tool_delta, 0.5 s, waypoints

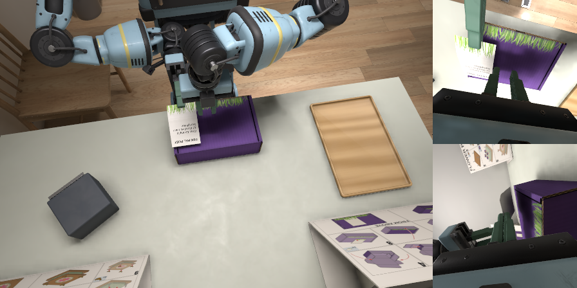R -105 658 426, 15 13 -98, -1 99 13, 0. L -34 630 391, -2 100 0, 99 2 15, 22. Base. Camera 784, -1 91 42, 100 2 0

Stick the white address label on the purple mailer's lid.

R438501496500500500500 L499500500 B500500500
